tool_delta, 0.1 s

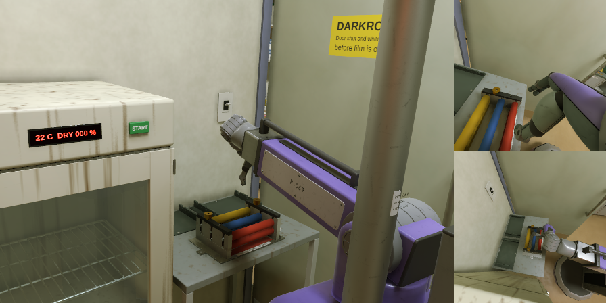R 114 416 1192, -7 96 26, 92 -4 40, 75, tips 15 2 122, 24 92 122, 6 93 123, -9 31 79, -18 32 70. Base. Camera 652, 1 26 96, 100 -5 0

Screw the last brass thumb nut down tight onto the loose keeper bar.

R486490482499504494499t500500500i500499500m500500500r500500499l500500501 B500500500
